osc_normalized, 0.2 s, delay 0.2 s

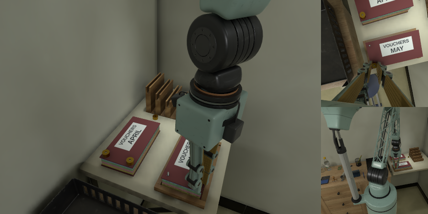R 463 -277 74, 0 0 -100, -36 -93 0, 19. Camera 423 61 510, 33 -76 -57, -92 -40 1

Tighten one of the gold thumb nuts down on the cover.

[0.001, 0.002, 0.000, 0.000, 0.000, -0.491, 0.89]
